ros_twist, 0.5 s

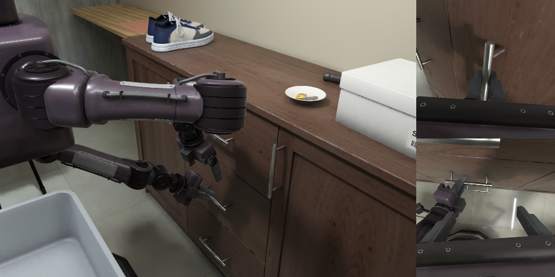R 473 -114 649, 34 6 -94, 17 -98 0, 105. L 560 -16 451, 80 -21 -56, 58 0 82, 12. Base. Camera -35 -880 1256, 49 72 -48, 82 -57 0

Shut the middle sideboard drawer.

right_twist: {linear: {x: 0.001, y: -0.001, z: -0.001}, angular: {x: 0.00, y: 0.00, z: 0.00}}
right_gripper: {position: 0.105}
left_twist: {linear: {x: -0.016, y: -0.001, z: 0.000}, angular: {x: 0.00, y: 0.01, z: 0.00}}
left_gripper: {position: 0.040}
cmd_vel: {linear: {x: 0.000, y: 0.000}, angular: {z: 0.000}}
